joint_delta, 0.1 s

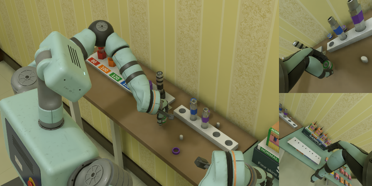R joints 129 134 -83 118 139 -107 47, 318 -471 329, 0 0 -100, 100 0 0, 81, tips 13 -10 103, 18 89 104, 3 90 105. L joints 103 38 -99 113 99 -111 173, 468 76 36, 0 0 -100, -80 -60 0, 20, tips 12 -22 104, 20 -55 105, 5 -54 105. Torso joints 224. Base. Camera -212 -875 1237, 39 63 -67, 82 -57 -5

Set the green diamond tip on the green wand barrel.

R496499504500501501500500 L629542368516545630498485t501490498i499507498m500502499 B500500500
